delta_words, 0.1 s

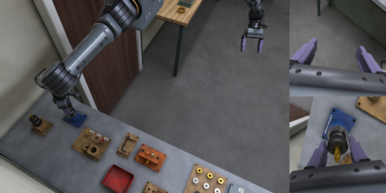R -458 1040 619, 0 100 0, 14 0 -99, 52. L 621 955 962, -10 67 -74, -99 -12 2, 94. Base. Camera 2018, -2 83 55, 100 3 0

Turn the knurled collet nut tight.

R right 0 ccw 5 L right 0 B500500500
